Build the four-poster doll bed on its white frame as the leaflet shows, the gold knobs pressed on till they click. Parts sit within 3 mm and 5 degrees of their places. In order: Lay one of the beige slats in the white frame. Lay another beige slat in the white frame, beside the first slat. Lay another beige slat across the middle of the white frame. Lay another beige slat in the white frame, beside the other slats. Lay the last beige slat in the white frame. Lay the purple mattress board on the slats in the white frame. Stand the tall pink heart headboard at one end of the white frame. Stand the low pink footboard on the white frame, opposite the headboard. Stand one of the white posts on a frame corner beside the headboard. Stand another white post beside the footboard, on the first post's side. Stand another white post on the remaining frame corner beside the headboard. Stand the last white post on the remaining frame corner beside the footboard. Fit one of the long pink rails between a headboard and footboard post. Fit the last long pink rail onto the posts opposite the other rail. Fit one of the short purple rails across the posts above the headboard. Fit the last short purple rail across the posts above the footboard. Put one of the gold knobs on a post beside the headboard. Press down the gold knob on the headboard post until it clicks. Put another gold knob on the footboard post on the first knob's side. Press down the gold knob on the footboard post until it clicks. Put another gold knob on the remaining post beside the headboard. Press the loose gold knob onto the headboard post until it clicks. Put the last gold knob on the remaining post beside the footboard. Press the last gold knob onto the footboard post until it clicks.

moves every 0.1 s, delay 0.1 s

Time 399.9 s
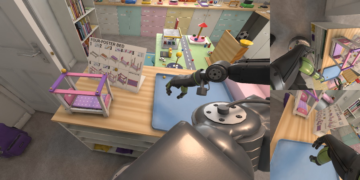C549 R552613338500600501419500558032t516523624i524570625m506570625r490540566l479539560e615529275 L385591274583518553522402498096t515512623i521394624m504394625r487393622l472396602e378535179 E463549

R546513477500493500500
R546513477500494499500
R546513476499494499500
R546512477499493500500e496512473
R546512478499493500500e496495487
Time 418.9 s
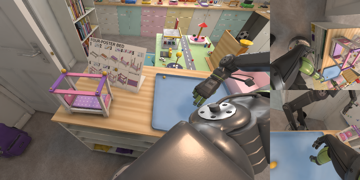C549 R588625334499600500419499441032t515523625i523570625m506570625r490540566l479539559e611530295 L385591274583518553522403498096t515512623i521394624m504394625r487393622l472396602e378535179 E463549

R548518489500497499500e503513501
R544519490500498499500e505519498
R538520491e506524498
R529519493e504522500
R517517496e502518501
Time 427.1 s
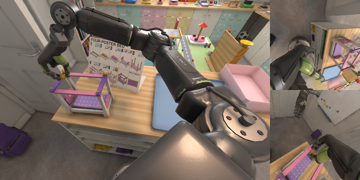C550 R423575334501600500404501471017t516530625i524562626m507562625r490543557l479541552e520551345 L385591274583517553522402498096t515512623i521394624m504394625r487393622l472396602e379535178 E463549

R455506502500501501500
R461519502500501501500
R474531501501501501500
R488535501501501501500
R498530502
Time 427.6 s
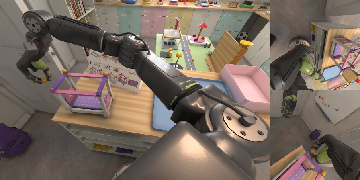C550 R403585335501600500404501473017t516530625i524562626m507562625r490543557l479541552e498553335 L385592274583517553522402498096t515512623i521394624m504394625r487393622l472396602e379535179 E463549

R502521501
R502511500
hold
hold
hold
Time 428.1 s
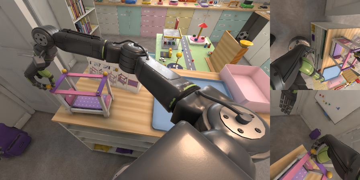C550 R402591335500600500404500474017t516530625i524562626m507562625r490543557l479541552e498556335 L385592274583518553522402498096t515512623i521394624m504394625r487393622l472396602e379535178 E463549

hold
hold
R503499500
R504499500
R504499500
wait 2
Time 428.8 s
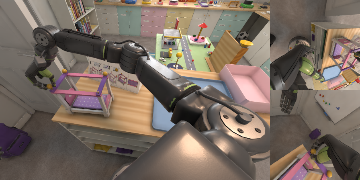C550 R403591335500600500404500474017t516530625i524562626m507562625r490543557l479541552e499557336 L385592274583518553522402498096t515512623i521394624m504394625r487393622l472396602e379535178 E463549

R501499500
R500500501
R499501501
Rt500510498i499494498m499496499
R501500500
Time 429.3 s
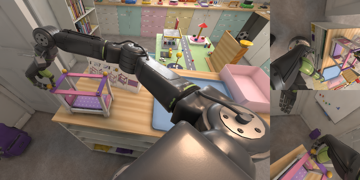C550 R402592336500600500404500473017t516530625i524562626m507562625r490543557l479541552e499557335 L385592274583518553522402498096t515512623i521394624m504394625r487393622l472396602e379535178 E463549

R502501500
R502502500
R502502500
R502503500
R502503500
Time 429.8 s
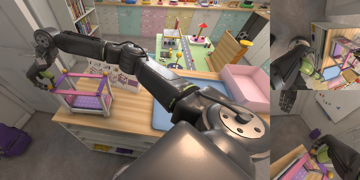C550 R402593336500600500404500473017t515529625i524561625m506562626r490543557l479541552e498557335 L385592274583518553522402498096t515512623i521394624m504394625r487393622l472396602e379535178 E463549

R502503500
hold
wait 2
Rt502515496i499493498m500494498
R501499499t501513497
Rt500504499i500498499m500498499
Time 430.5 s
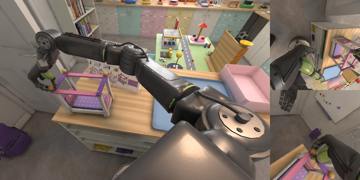C550 R402595336500600500404500474017t515530625i524561625m506562626r490543557l479541552e499558335 L385592274583518553522402498096t515512623i521394624m504394625r487393622l472396602e379535178 E463549

Rt500498500i500501500m500501500
Rt500496500i500504500m500504500
Rt500495500i500506500m500506500
Ri499506500m500506500r500498503l500499503
Rt500499500i499503500m500503500r500498504l500499504
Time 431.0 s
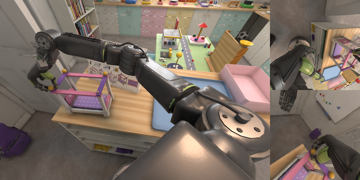C550 R402595336500600500404500474024t515526625i524565625m506565626r490543557l479541552e499558335 L385592274583517553522402498096t515512623i521394624m504394625r487393622l472396602e379535178 E463549

Rt500501499r500499503l500499503
R502498500t500503500i500498500m500498500r500500502
R502495500r500500502l500500502
R502491500t500506500i500495500m500495500r500499505l501499504
R504490500t501506499i500497500m500497499e500492501
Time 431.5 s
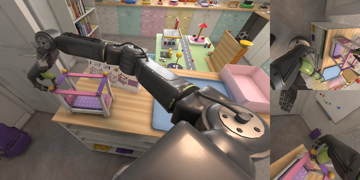C550 R402594336500600500404500473025t515526625i523567625m506567626r490541562l478540556e499558335 L385592274583517553522402498096t515512623i521394624m504394625r487393622l472396602e379535178 E463549

R505490500t500506500i500495500m500495500
R504491500t500505500i500495500m500494500
R502493500i500495500m500495500
R502497500t500504499i500497499m500498499
Rt500501500i500499500m500499500
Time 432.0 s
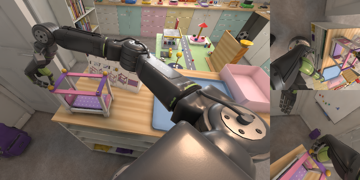C550 R403589336500600500404500474010t515534625i523560626m506559626r490540566l479539560e499554336 L385591274583518553522402498096t515512623i521394624m504394625r487393622l472396602e379535178 E463549

Rt500505500i500495500m500495500
Ri500496500m500496500
Rt500505500i500495500m500495500
Rt500505500i500495500m500495500
Rt500505498i500497499m500498499r500500499
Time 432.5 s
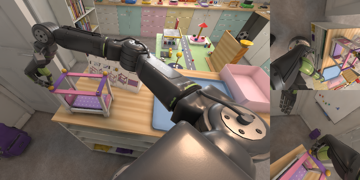C550 R403589336500600500404500473000t515541625i524553626m506553625r490540566l479539560e499554336 L385591274583518553522402498096t515512623i521394624m504394625r487393622l472396602e379535178 E463549

R501502499t501511496i499494498m500495498r500500498l500500498
R502505499t502517493i498492497m499492496r500500497l501500497
R502507500t501509498i499496499m500496499r500500497
R502509501t500503500i500499500m500499500r500500497l501501497
R502511501t501509497i499496498m500497499r500500497
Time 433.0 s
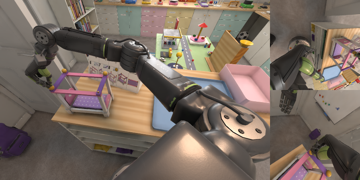C549 R403590336499600500404499473000t515544624i524551625m506550624r490540563l479539557e499555336 L385591274583517553522402498096t515512623i521394624m504394625r487393622l472396602e379535179 E463549

R502513501t502516493i498493497m500494497r500500497l500500498
Rt502517493r500500497l500500498
R503511501t502514494i498494498m500496498l500500498
R503507501t501508497i499497499m499498500r500501498l500501498
R503503501t500506498i499498499m499499500r500502500l500501500
R503497501t500507498
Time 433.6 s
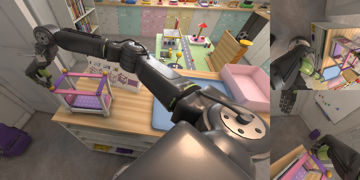C549 R402590336499600500404499473000t515543624i524550625m506550624r490540558l479540553e499556336 L385591274583517553522402498096t515512623i521394624m504394625r487393622l472396602e378535179 E463549

R503493500t501508497i499497499m500498499l500500501
R502492499t501509497i499496499
Rt501510496i498495498m500496498
Rt501511496i498494498
Rt501512495i498494497m500495497r499501499l500501499
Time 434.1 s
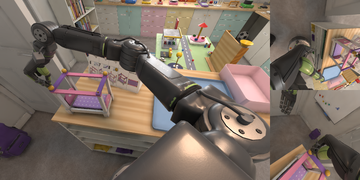C550 R403588336500600500404500473000t515544624i524551625m506551624r490542559l478541554e499554336 L385591274583518553522402498096t515512623i521394624m504394625r487393622l472396602e379535178 E463549

Rt501513495i498493497
Rt501514494m499494497r500501498l500501498
Rt501511496i498494498m499495498r500501497l500501498
Rt501502499i500499500m499500500
R501499500t501501499r499500500l501500500
Rr500499502l501499502
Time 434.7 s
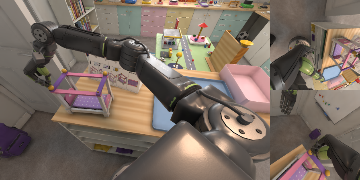C550 R403589336500600500404500473000t515544624i524552626m505551625r490543556l478542551e499554336 L385591274583518553522402498096t515512623i521394624m504394625r487393622l472396602e379535178 E463549

Rt500502499r500499503
Rr500499503l501499502
R502494499
R502486499m501499500l500499501
R502480499
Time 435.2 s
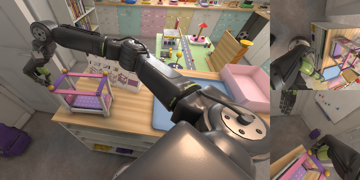C550 R403586336500600500404500473000t515543624i524552626m505551625r490541560l479540554e499553335 L385591274583518553522402498096t515512623i521394624m504394625r487393622l472396602e379535178 E463549

R502480500l500500501
R502485500t500503499
hold
hold
hold
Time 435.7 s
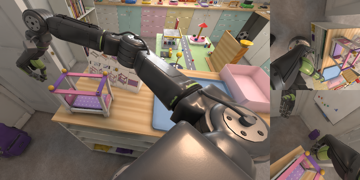C550 R403580336500600500404500473000t515543624i524552626m506551625r490541560l478540555e498550335 L385591274583517553522402498096t515512623i521394624m504394625r487393622l472396602e379535178 E463549

hold
Ri499498499 B500500501
B495496510
B486489526
B478482543
B472476556
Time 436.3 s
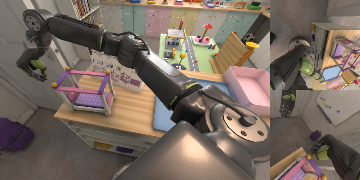C550 R404581336501600500404501473000t515543624i524552625m506551625r490541560l478540555e501550334 L386592273583517553522402498096t515512623i521394624m504394625r487393622l472396602e379535180 E463549

B468473562
B468474561
B472477554
B479482542
B487489526
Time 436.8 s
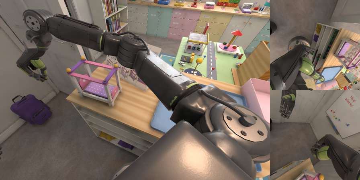C549 R402580337500600500404500473000t515543624i524552625m506551625r490541560l478540555e497550337 L385590274583518553522403498096t515512623i521394624m504394625r487393622l472396602e375535182 E463549

hold
hold
hold
hold
hold
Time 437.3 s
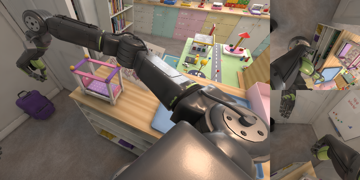C550 R403581336501600500404500473000t515543624i524552625m506551625r490541560l478540555e498550334 L385591274583517553522402498096t515512623i521394624m504394625r487393622l472396602e380535178 E463549

hold
hold
hold
hold
R510501500t500502500i500499500m500501500r500500501 L503496508500501502500
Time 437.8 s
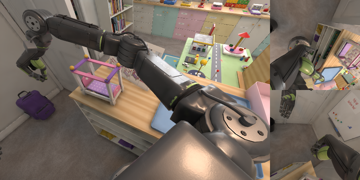C550 R403580336500600500404500473000t515543624i524552625m506551625r490541560l478540555e498550335 L385591274583518553522402498096t515512623i521394624m504394625r487393622l472396602e379535178 E463549

R522503501t500494501i501505501m500507501r500500502l501500501 L507493518501503504500
R534505503t500485501i502513501m500513501l500500502 L511489529501505507500
R542506503500501500500t500480500i501517500m500518501r500500502 L512486538501505509500
R548508503500503500500t500485500i499514499m500513500r500500502l500500502 L513485545501506510500
R552509503499503500500r500500502 L514484548501507511500
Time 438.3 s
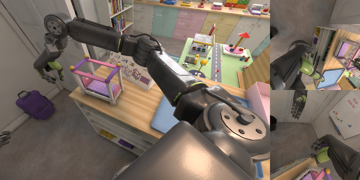C550 R418583337500600501403500475022t515528624i525565626m506566626r490541562l478540557e511554342 L389587288584526547532406494096t515512623i521394624m504394625r487393622l472396602e378528190 E463549

R553509503499504500500t500498500r500500502e553506512 L513484545502507511500
R553508503500505500500l500500501e554504508 L511486539502506509500
R554508502500505499500 L509490529501504507500e502498529
R553508502499506499500r500499501 L506492519501502505500
R553510503499506500500l501499501 L503496509
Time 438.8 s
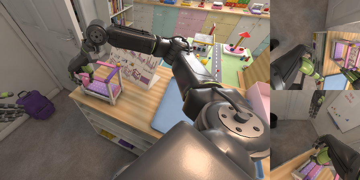C550 R446589339500600501401500484031t515524624i523570625m506570626r490541565l478540558e540558347 L395581308584539538546412488096t515512623i521394624m504394625r487393622l472396602e380521211 E463549

R553512503499506500500
R553512503500507499500 L501499499500500500500
R553513503500507499500r500500501
R553514503499506500500 L500499499
R552515503499506500500
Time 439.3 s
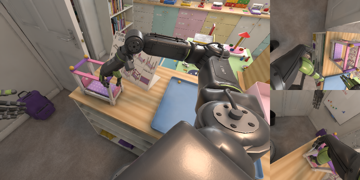C550 R475596341500600500400500496031t515524624i523570625m506570626r490540566l479539559e571560340 L395581310584540538547413487096t515512623i521394624m504394625r487393622l472396602e380521214 E463549

R552517505500506499500
R552518508500506499500
R551518512500506500500
R549519515500506500500
R548519519500507499500
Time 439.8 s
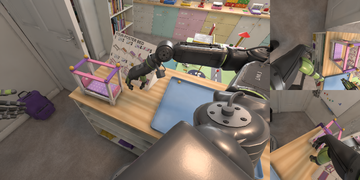C550 R503606346499600500400499508031t515524624i523570625m506570626r490540566l479539559e597554323 L395581310584540538547413487096t515512623i521394624m504394625r487393622l472396602e380521214 E463549

R546519522500507499500
R545518526500506500500
R543517528500506500500
R543516529500506500500e506498491
R542515529500506500500e504501494
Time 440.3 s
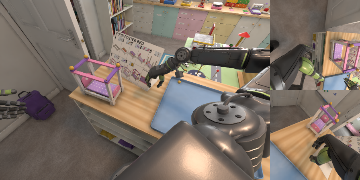C550 R528616360500600500402500521031t515524624i523570625m506570626r490540566l479539559e606547311 L395581310583540538547413488096t515512623i521394624m504394625r487393622l472396602e380521214 E463549

R542514529500507500500e502501497
R542514529500507499500e500503501
R542514529501506499500
R542513529501506499500
R542514529500505500500
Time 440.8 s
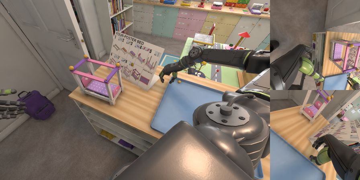C550 R551625377500600500405500532031t515524624i523570625m506570626r490540566l479539559e607548310 L395581310583540538547413488096t515512623i521394624m504394625r487393622l472396602e379521214 E463549

R541514529500504500500
R542514529501504499500
R541515528501503499500
R537516525500502500500
R531517521
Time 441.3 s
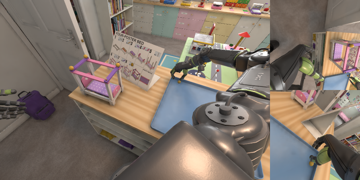C550 R576635394499600499408499539031t515524624i523570625m506570626r490540566l479539559e599556320 L395581310583540538547413488096t515512623i521394624m504394625r487393622l472396602e379521214 E463549

R521516514501501499500
R511514507
R505507502
hold
hold
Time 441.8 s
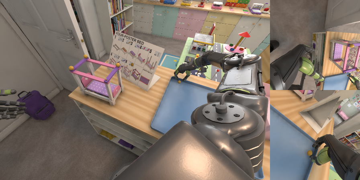C550 R582641399499600500408500540031t515524624i523570625m506570626r490540566l479539559e592562326 L395581310583540538547413488096t515512623i521394624m504394625r487393622l472396602e379521213 E463549

R500499499
R500499499
hold
hold
R499498498 L500499497
R499497497
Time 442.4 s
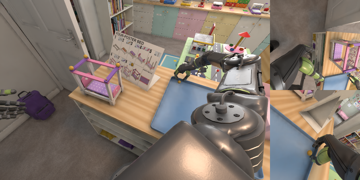C550 R582642399500600500408500540031t515524624i523570625m506570626r490540566l479539559e592562326 L395581310583540538547413488096t515512623i521394624m504394625r487393622l472396602e379521213 E463549

hold
hold
R499499499 L500499498
hold
R500500498
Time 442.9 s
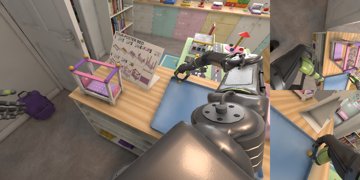C550 R582641399500600500408500540031t515524624i523570625m506570626r490540566l479539559e593562326 L395581310583540538547413488096t515512623i521394624m504394625r487393622l472396602e379521213 E463549

R501502497
R501505497
R501508498
R500510498
R500510499
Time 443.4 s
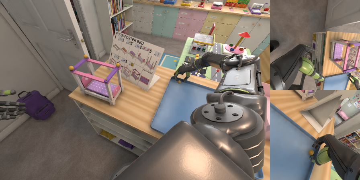C550 R582644398500600500408500540031t515524624i523570625m506570626r490540566l479539559e592563326 L395581310583540538547413488096t515512623i521394624m504394625r487393622l472396602e379521213 E463549

R499508499e495511502
R500505499e497510500
R500503498
hold
hold
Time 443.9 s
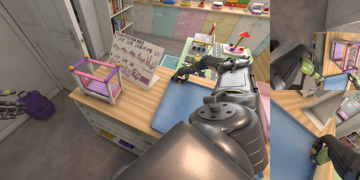C550 R582648398500600500409500540031t515524624i523570625m506570625r490540566l479539559e590567327 L395580310583540538547413488096t515512623i521394624m504394625r487393622l472396602e379521213 E463549

hold
Rt500505500i500496500m500495500
hold
Ri500496500m500495500
Rt500505500i500496500m500495500
Rt500505500i500496500m500495500
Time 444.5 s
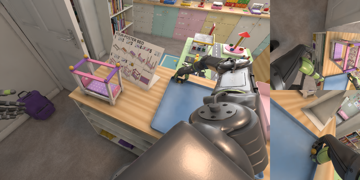C550 R583648398500600500408500540022t515528625i523565625m506564625r490540566l479539559e590567327 L395580310583540538547413488096t515512623i521394624m504394625r487393622l472396602e379521213 E463549

Rt500505500i500496500m500495500
Rt500501500i500496500m500500499
Ri500498500m500501499
Rt500507498m500497499r500500499
Rt501511497i499498499m500495499r500500497l500500497
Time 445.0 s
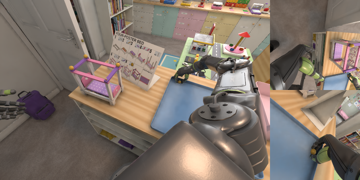C550 R582648398500600500408500540020t515528625i524562626m506563625r490540566l479539559e590567327 L395580310583540538547413488096t515512623i521394624m504394625r487393622l472396602e380521213 E463549

hold
Rt501509498i499497499r500500497l501500497
R500495499r500500497l501501498
R500487498l501501498
R499476498i500496499r500500497l500500498
